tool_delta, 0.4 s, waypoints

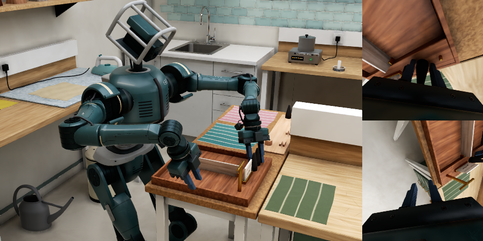R 40 638 1113, 34 90 27, 51 -42 75, 29. L 287 714 1405, 11 94 -31, 94 0 33, 37. Base. Camera 1642, 0 36 93, 100 0 0

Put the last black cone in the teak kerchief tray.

R500500500 L487503444499501498500 B500500500
